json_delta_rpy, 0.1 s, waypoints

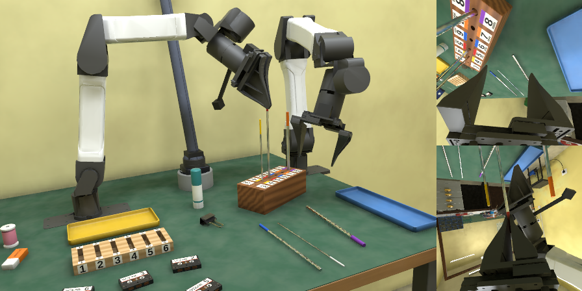R 209 118 1020, 67 47 -58, -58 81 -1, 4. L 275 210 892, 5 -38 -92, 73 64 -23, 75. Camera 987 -324 1137, -90 37 -23, 39 92 -6

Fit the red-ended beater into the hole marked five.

{"right": {"position": {"x": -0.2, "y": -0.1, "z": -5.1}, "rotation": {"roll": -0.1, "pitch": -0.2, "yaw": -0.3}, "grip": 0.00}, "left": {"position": {"x": -0.3, "y": 0.1, "z": -0.2}, "rotation": {"roll": 0.1, "pitch": -0.4, "yaw": 0.4}}}
